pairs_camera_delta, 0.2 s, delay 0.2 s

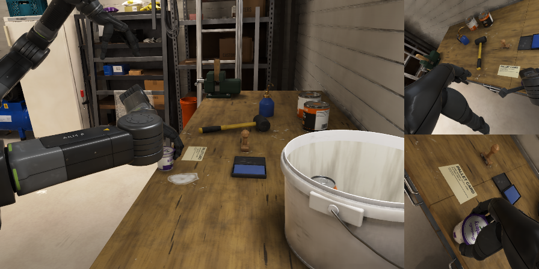R -131 68 1003, -9 94 32, 95 -1 32, 55, tips 15 14 124, 21 83 126, 4 84 125, -13 78 122, -28 80 109. L -270 -265 959, 4 93 36, -82 23 -53, 96, tips 15 12 123, 21 -106 124, 4 -106 125, -13 -107 122, -28 -104 102. Camera 469, -4 -93 -36

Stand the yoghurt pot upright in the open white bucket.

R: position x=+9 y=-14 z=-17 rotation rx=+0.0 ry=+0.0 rz=+0.1 grip=-16 thumb thumb_x=+1 thumb_y=+20 thumb_z=-3 index index_x=+0 index_y=-13 index_z=-1 middle middle_x=+0 middle_y=-11 middle_z=-1 ring ring_x=+1 ring_y=-5 ring_z=-1 little little_x=+0 little_y=-2 little_z=+0 | L: position x=+0 y=+0 z=+0 rotation rx=+0.1 ry=+0.0 rz=+0.0
